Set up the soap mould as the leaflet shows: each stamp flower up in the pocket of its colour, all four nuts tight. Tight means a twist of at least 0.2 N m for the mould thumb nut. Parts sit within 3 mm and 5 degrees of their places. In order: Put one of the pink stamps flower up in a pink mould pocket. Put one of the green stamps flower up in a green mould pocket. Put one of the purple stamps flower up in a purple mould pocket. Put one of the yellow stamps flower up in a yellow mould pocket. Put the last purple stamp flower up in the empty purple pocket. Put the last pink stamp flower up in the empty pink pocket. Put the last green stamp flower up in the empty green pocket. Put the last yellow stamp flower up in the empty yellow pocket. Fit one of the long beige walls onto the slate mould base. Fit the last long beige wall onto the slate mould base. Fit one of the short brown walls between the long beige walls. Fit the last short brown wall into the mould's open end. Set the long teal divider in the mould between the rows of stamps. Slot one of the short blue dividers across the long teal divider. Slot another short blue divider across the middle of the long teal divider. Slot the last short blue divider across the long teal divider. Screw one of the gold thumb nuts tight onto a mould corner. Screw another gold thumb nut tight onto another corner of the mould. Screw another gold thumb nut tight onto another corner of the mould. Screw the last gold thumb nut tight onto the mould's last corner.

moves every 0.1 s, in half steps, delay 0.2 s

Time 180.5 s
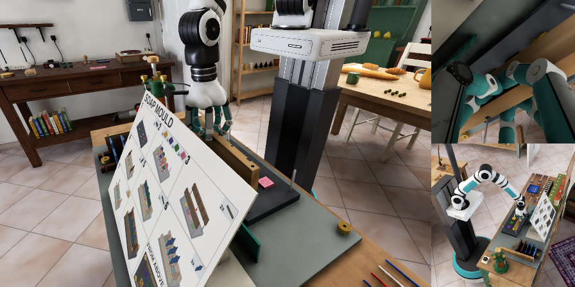C531 R496574378507600498590495544018t500489638i510488639m509518643r493519642l489489640e531433433

R501498502
Ri478518478m495465477
R502502504
R502504504r502462474
R502506504
R501506502
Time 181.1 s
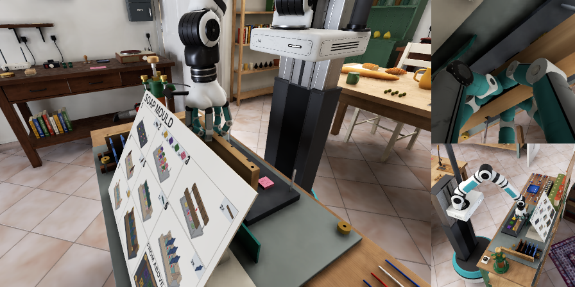C531 R496575378507600498590495544018t500489638i510488639m509518643r493519642l489489640e531434432

R501504502
R501500502l517531477
Ri477518478
Rr501461474
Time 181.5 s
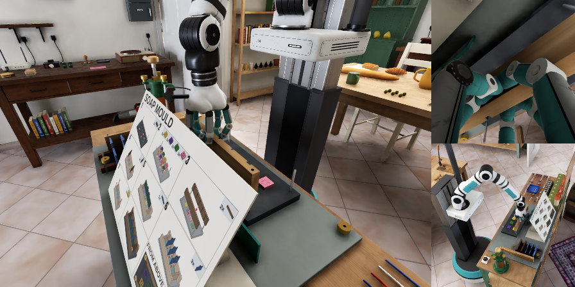C531 R496576378507600498590495544018t500489638i510488639m509518643r493519642l489489640e531435432

Rm495465477
R502500504
R502504504i477518477m496465477r501461473
R500506504
R499506503
R502506504i477519477l517532477
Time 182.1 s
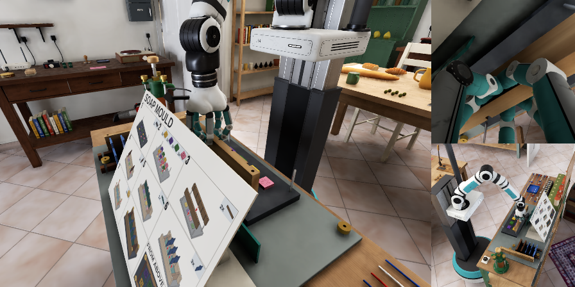C531 R496578379507600498590495544018t500489638i510488639m509517643r493519642l489489640e530435431

R502504504
hold
R500498500
R497498499
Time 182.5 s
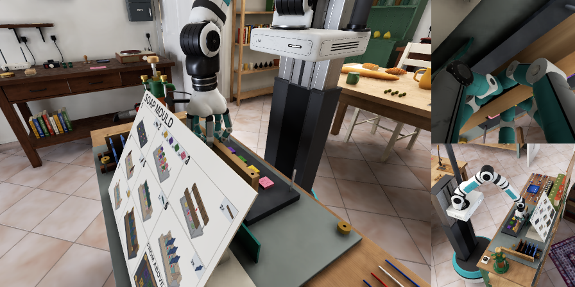C531 R496579379507600498590495544018t500489638i510488639m509517643r493519642l489489640e530436431

Rl516532477
R499500503i477519476
R502502504500500500500
R502504504
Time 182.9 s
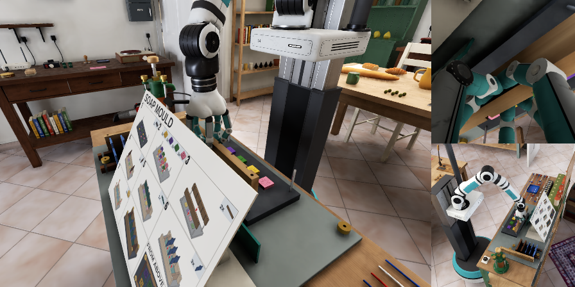C531 R496580378507600498590495544018t500489638i510488639m509518643r493519642l489489640e530437430

R501506502
R501508502
R502508504
R502506504
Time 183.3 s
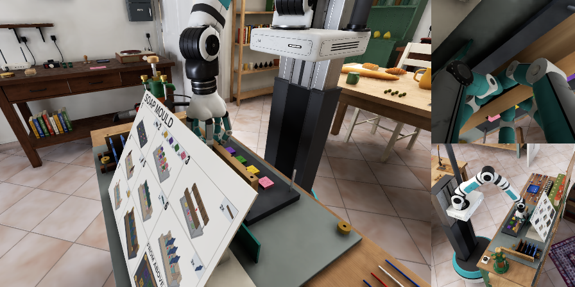C531 R496581378507600499590494544018t500489638i510488639m509518643r493519642l489489640e529438430

R501508502m496464477l516533478
R501508502
R501508502
R499506503r500460473
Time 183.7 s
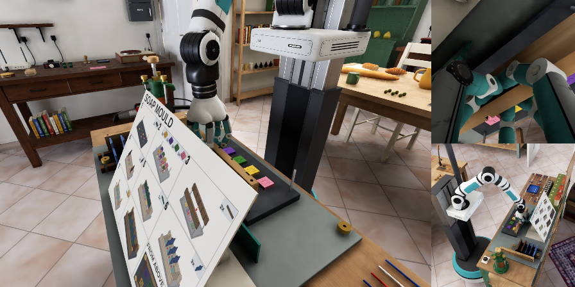C531 R496584378507600499590494544018t500489638i510488639m509517643r493519642l489489640e528440429

R499506503i476519475m496464476
R501508502
R501508502i478517480m497465477r501461473l516534477
R501508502
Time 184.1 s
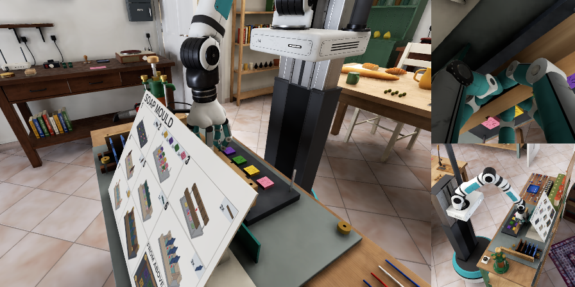C531 R496587378507600498590494544018t500489638i510488639m509517643r493519642l489489640e528441428

R501506502
R501506502i478517479
R499508503m497464476
R500510504
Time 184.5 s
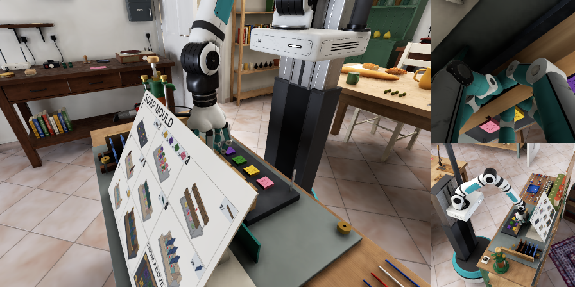C531 R496589378507600499590494544018t500489639i510488639m510517643r493519642l489489640e527443427

R501508502l515535477
R501506502i478518479
R501506502t500514490
R501508502
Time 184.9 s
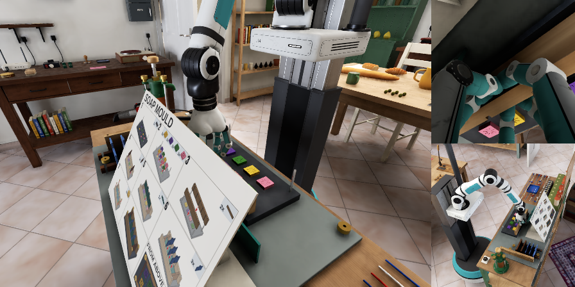C531 R496592378507600499590494544018t500489639i510488639m510517643r493519642l489489640e527445426

hold
hold
Ri478517479
hold
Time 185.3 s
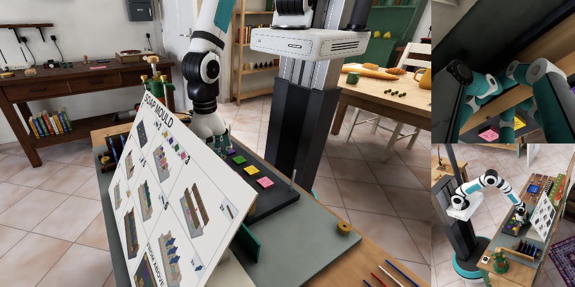C531 R496593378507600498590495544018t500489638i510488639m510517643r493519642l489489640e526446425

hold
Rt500514489i478516480
hold
hold
R499496503499498498500
Rl514536476
R499498503
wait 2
R501500502500500500500t500508495i488508491m495480489r503476487l511519489
Rt500499500i499500500m500499500r500499500l501500500
R499500503i501500500m501500500r499500500l499500500
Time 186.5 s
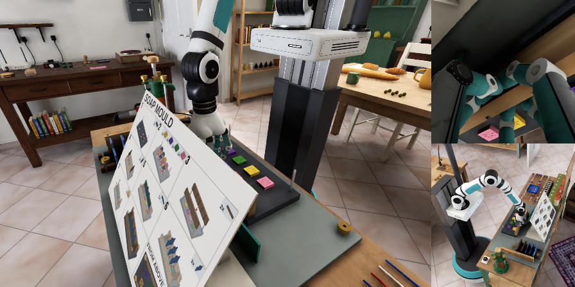C531 R496593378507600499590494544018t500489638i510488639m509518643r493519642l489489640e526446425

R499500503m501500500r499500500
Rt500500499i500501499r499499499l500500499
Rt500499499m501499499r499499499l500500499
Rt500495501i504499500m504502500r496502500l496499500
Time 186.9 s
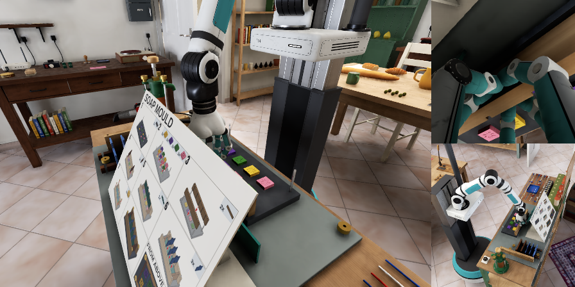C531 R496593378508600499590494544023t500486638i513487640m510520644r492521643l487488641e526446426

Rt500485505i513499503m510508501r489508502l486499503
Rt500480507i519500505m514513502r485513503l482497505
Rt500482506i518501505m511510502r486511503l482500505
Rt500488503i513499504m505506502r493505502l488501503
Rt500494502i510501503m501501501r498500501l493502502
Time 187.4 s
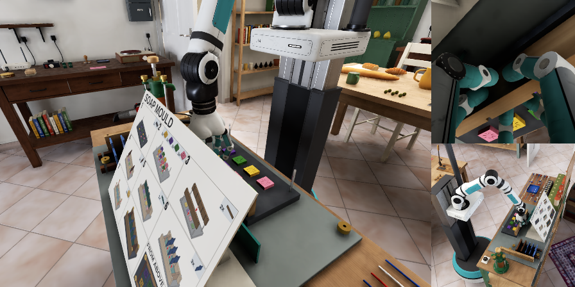C531 R496593378508600499590494544050t500471644i526486643m520529645r482530645l474486644e526446426

Rt500497501i508502502l496501501
Ri506504501
R501498502t500499500i504503500
Ri503504500
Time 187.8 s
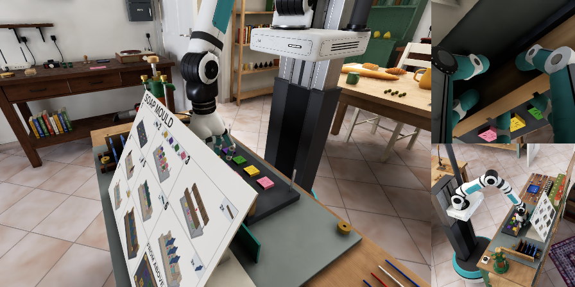C531 R496593378507600499590494544061t500462647i538486647m523531646r477532646l464488647e526446426

R499498503
hold
Ri501503500
Ri500503500
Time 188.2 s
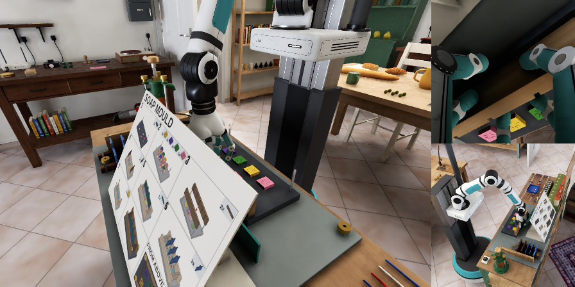C531 R496593378508600499590494544062t500461646i539488647m523531646r478532646l464488647e526446425

hold
R499496503i499503500
hold
R501498502i498502500
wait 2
R501482502t500498500i500501499m501502500r499501500l498499500
R501468502
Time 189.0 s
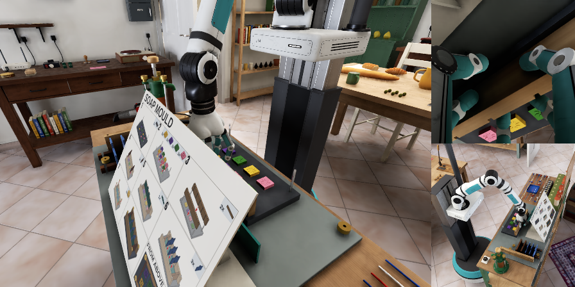C531 R496593378508600499590494544062t500461646i538488647m523531646r478532646l464488647e526446426

R500458504l498499500
R498454505500504500500r499501500
R493456510502518499500l499500500
R487460515502536499500i500499500
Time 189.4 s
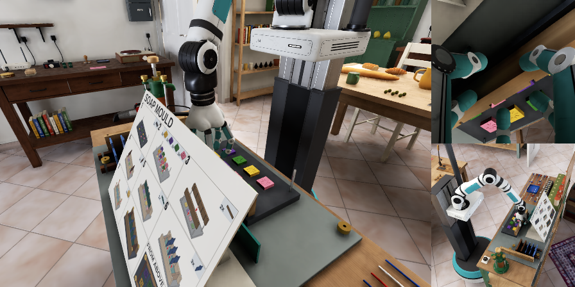C531 R495584379507600498591494541065t500459646i538489646m524533646r477533646l462487647e528441428

R478464523503556501500
R471470528504572500500i500498500
R468478532504580500500
R464484536505582502500
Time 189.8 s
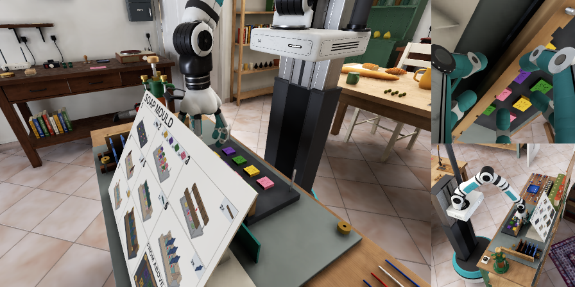C531 R491578383507600498600493504066t500459646i538488646m524533646r476533646l461487647e527435433

R462486537505584502500
R463490539504584500500
R464494538504584500500
R463496539503584501500
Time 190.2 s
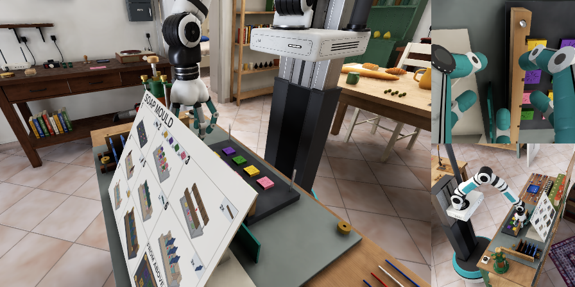C531 R482575390505600498583495444066t500459646i538487646m524533646r476533646l461487647e525433438

R463498539503584501500
R463498539503584501500
R463500539503584501500
R461500540502584499500
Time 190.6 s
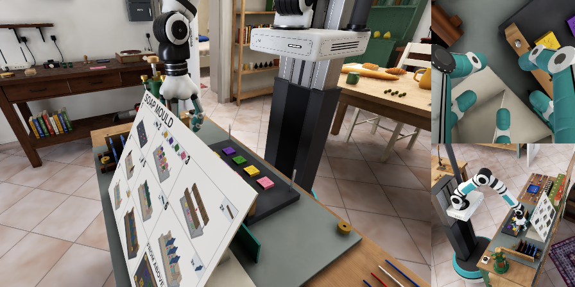C531 R473575399502600498525497403066t500459646i538487646m524533646r476533646l461487647e521433442

R461502540500584500500
R463502539501584502500
R463504539501584502500
R460504538500584500500
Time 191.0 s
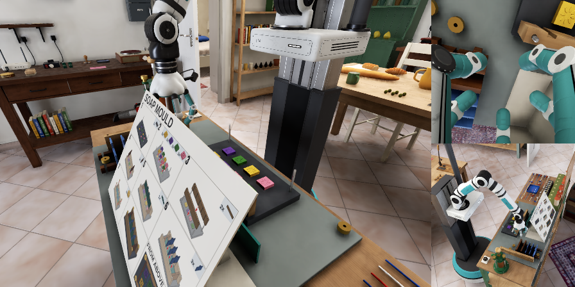C531 R465576406501600497470498405066t500459646i538487646m524533646r476533646l461487647e517434447

R461504540500584500500
R463504539500584500500
R463504539498584501500
R463506539498584501500
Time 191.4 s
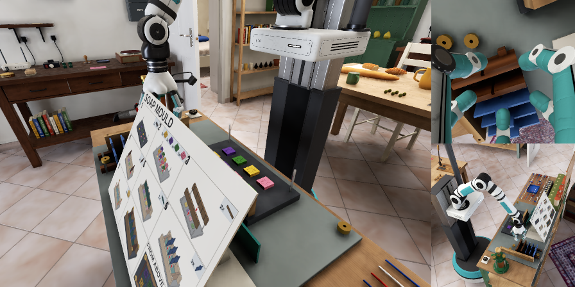C531 R457577414499600497418498442066t500459646i538487646m524533646r476533646l461487647e513436450

R463506539498584501500
R463508539497584499500
R463508539497586499500
R464508536498586501500
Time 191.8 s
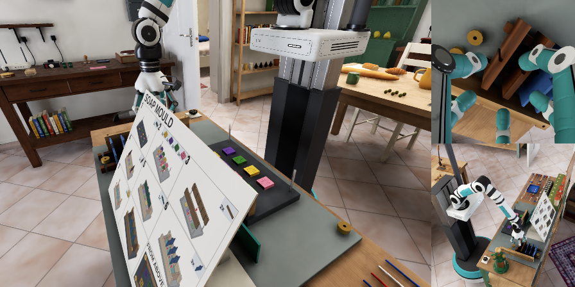C531 R448579422498600497400498503066t500459646i538487646m524533646r476533646l461487647e508438455

R465510535496584502500
R467512534496582500500
R472514530496574500500
R478514523496562502500
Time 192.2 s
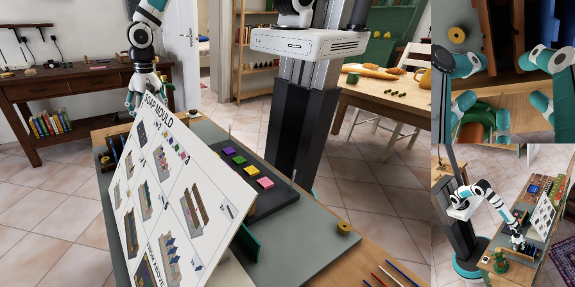C531 R440581430496600496422499562066t500459646i538487646m524533646r476533646l461487647e504441458

R485514515498542501500
R492514512500524500500
R496510506500510500500
hold
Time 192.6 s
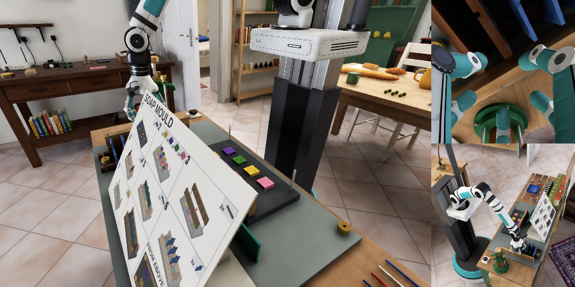C531 R436585434495600497447500585066t500459646i538487646m524533646r476533646l461487647e501445460

hold
hold
R503512501
R503528501
R503540503
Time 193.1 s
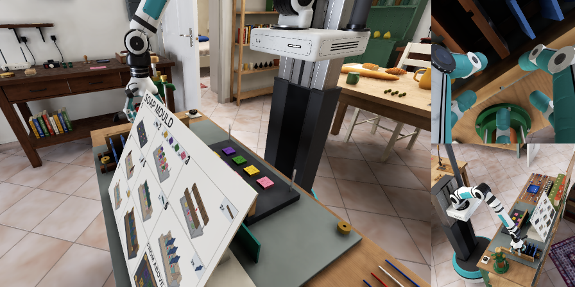C531 R436586434495600497448500585066t500459646i538487646m524533646r476533646l461487647e501446459

R502542504498502501500
R501532502
R503518501
R503508501
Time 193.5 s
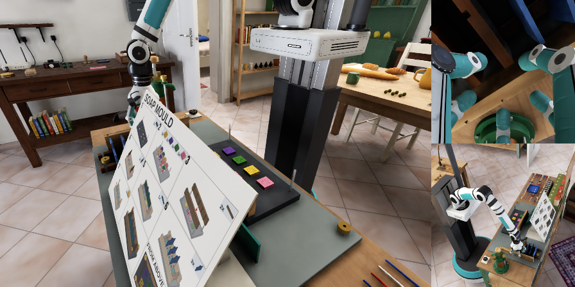C531 R436595434495600496449501586066t500459646i538487646m524533646r476533646l461487647e498451459

hold
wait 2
Rt500503500i497501500m499497500r502497500l504501500
Rt500507500i494502500m496494500r504494500l507502500
Rt500510500i491503500m494492500r506492500l510503500
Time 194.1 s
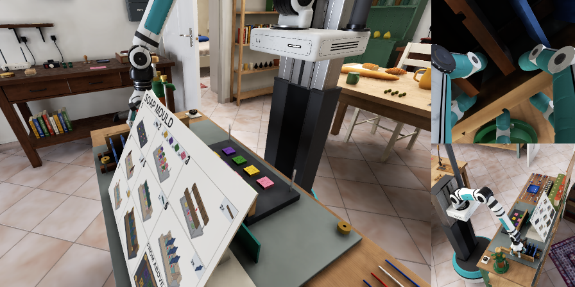C531 R436596434494600496449501586063t500461646i537488646m523532646r477532646l462488647e497452458

Rt500511500i489504500m493491500r507491500l511504500
Rt500511500i489504500m493491500r507490500l511504500
Rt500511500i489504500m493490500r499500500l512504500
Rt500506500i494502500m499499499r501498499l506502499
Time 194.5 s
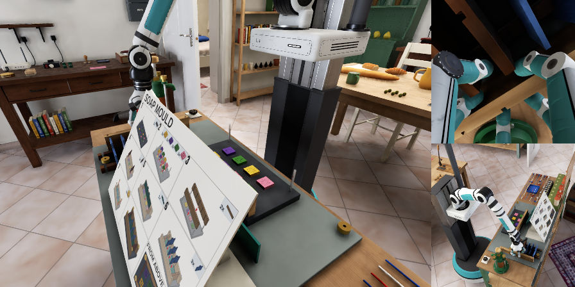C531 R436596434494600496449501586043t500472647i528491647m517525647r483525647l473491647e497452458

Rt500505497i490504495m494490494r507489494l511504494
Rt500513490i477509484m485477483r517476484l523509483
Rt500523482i466513471m477466471r524466471l534513471
Rt500521484i468514471m478467470r522467470l531516472
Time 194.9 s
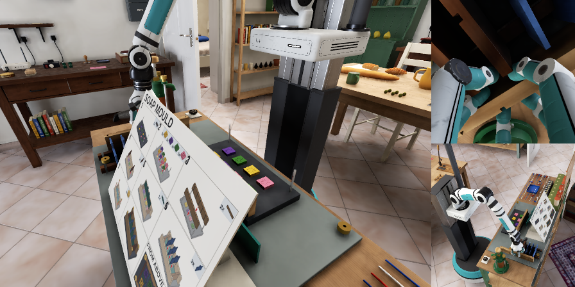C531 R436597434494600496449501586024t500485641i515489642m511520644r488520644l487490642e497452458

Rt500514490i476515478m483470474r518470474l524517478
Rt500512492i478515481
Rm486470476
Rr516469475
hold
Ri478516480m487469475r516469474
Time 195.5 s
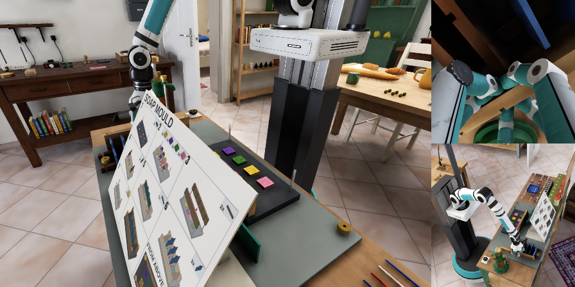C531 R436597434494600496449501586019t500489638i511489640m507519642r491519643l490489640e497452458

R501498502
R500498504
R500496504r515469474
R500496504
R500496504i479517481
R500496504m487469475r515468474
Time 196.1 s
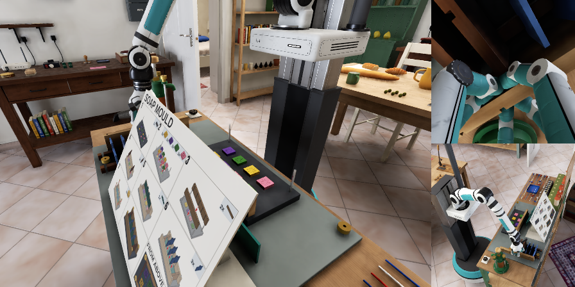C531 R436597434494600496449501586019t500489638i511489640m507519642r491518643l490489640e497452459

hold
Ri479518481m488469475
R501498502
hold
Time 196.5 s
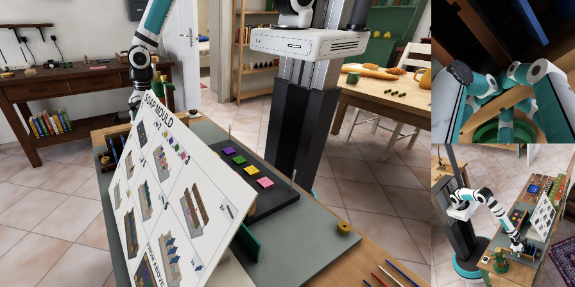C531 R436596435494600496449501586018t500489638i511489640m507519642r491518643l490489640e497452459

Rr514468473
hold
Ri479519480m488468475
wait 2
Rm489468475
Rr514467473
R501494502
Ri480520481r513467473
hold
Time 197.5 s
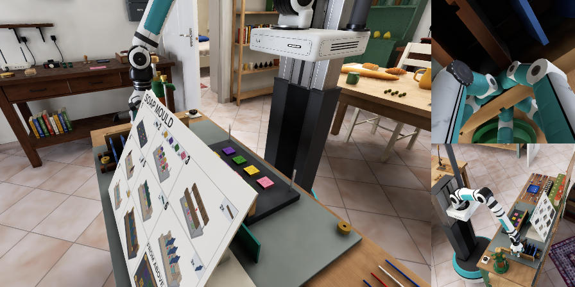C531 R436596435494600496449501586018t500489638i511489640m507518642r491518643l490489640e497452459

hold
R503480501
R503458501m490467475
R500436500
R503420501i480521481
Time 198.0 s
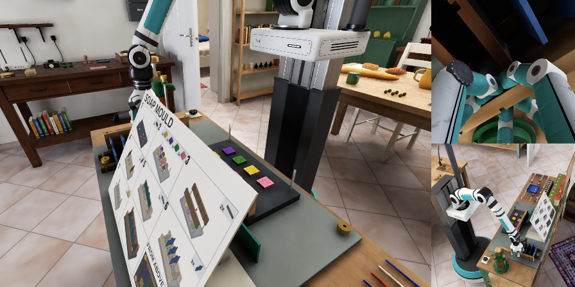C531 R436594435494600496449501586018t500489638i511489640m507518642r491518643l490489640e498449460

R504412500500498500500
R512412497500496500500
R527426488502486499500r513466473
R546442480502476499500
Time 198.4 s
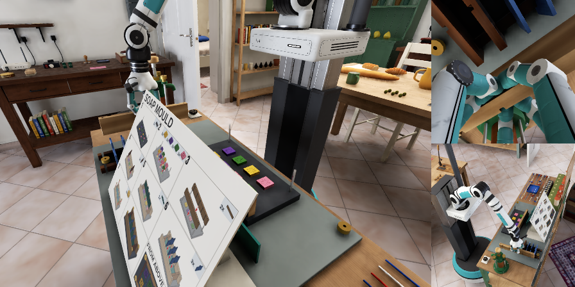C531 R436577435494600496448500585018t500489638i511489640m507518642r491518643l490489640e506437462

R560456473502470499500
R568466470500468500500t500513491i481522481
R573476467500466500500m491467475
R575484466500466500500
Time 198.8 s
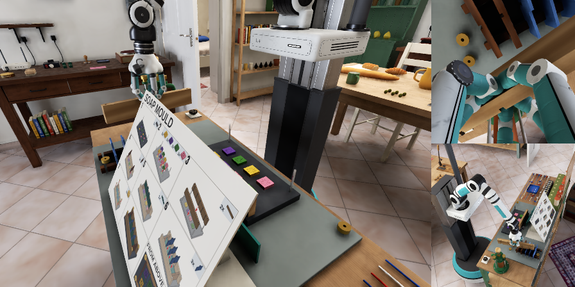C531 R447565429494600496433499574018t500489638i511489640m507518642r491518643l490489640e515428461

R575488466500466500500m491466475r512466472
R577490466502468499500
R577492466502468499500
R577496466500466500500i481523481
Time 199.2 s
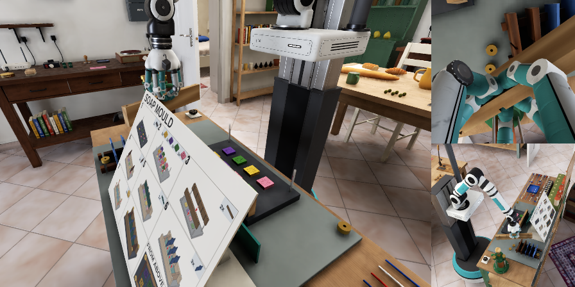C531 R463563421495600495416499555018t500489638i511489640m507518642r491518643l490489640e524422458

R577498467500466500500
R577498467500468500500
R575498466499468498500
R575500466497468499500
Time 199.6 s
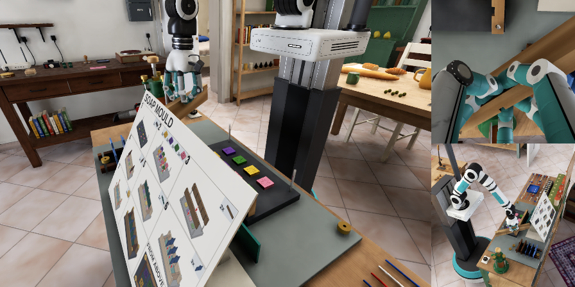C531 R480562413496600495405498532018t500489638i511489640m507518642r491518643l490489640e532418455

R577502466498466501500m492466475r512465472
R577502466500466500500
R575502466500468500500i481524481
R576504468498468501500
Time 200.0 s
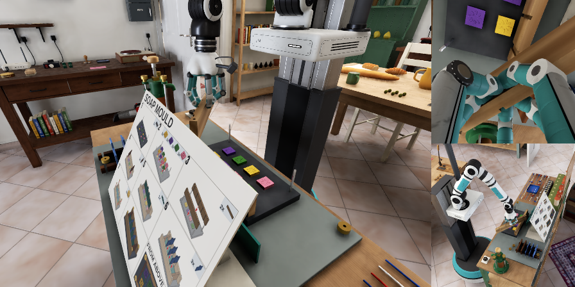C531 R497563405497600493400497507018t500489639i511489640m507518642r491518643l490489640e539417451

R576504468498466501500
R576506468500466500500m492465474
R575508466500466500500
R573510467498466501500i482524480m493465474
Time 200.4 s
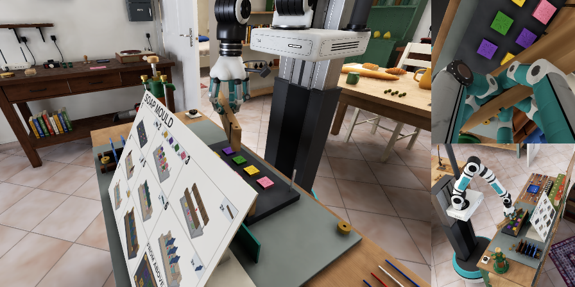C531 R513565397498600492402496482018t500489639i511489640m507518642r490518643l490489640e546416447

R566512471498468501500
R557514476498472501500r511465471
R540514482498480501500i482525480
R525514491500488500500
